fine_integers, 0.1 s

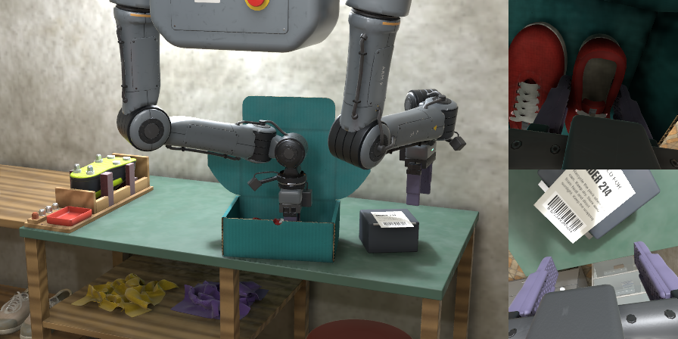R 408 -251 144, 0 0 -100, 100 -4 0, 94. L 299 18 39, 0 -2 -100, -97 -24 0, 53. Base. Camera -1396 -601 669, 89 38 -25, 39 -92 0
40806,-25112,14402,22632,21780,26,9400,29860,1789,3904,24593,-19346,206,5276,0,0,0

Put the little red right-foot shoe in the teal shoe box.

40827,-25140,14415,22631,21780,26,9400,29882,1730,3893,24578,-19350,210,6776,9,4,0
